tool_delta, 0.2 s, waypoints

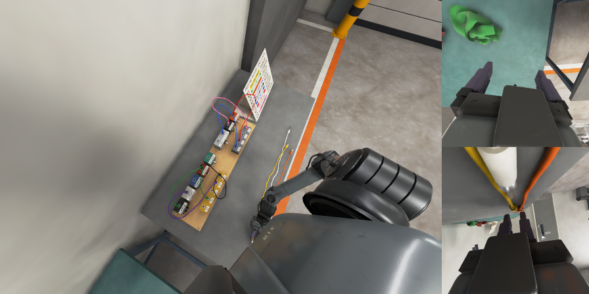R 183 939 -172, -29 57 -77, 94 0 -35, 21. L -447 753 -495, 0 100 0, 71 0 71, 94. Base. Head -45 68. Camera 975, 0 93 37, 100 0 0

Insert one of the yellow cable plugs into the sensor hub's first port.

R506492506500500500500 L500500499 B500500500 E501500
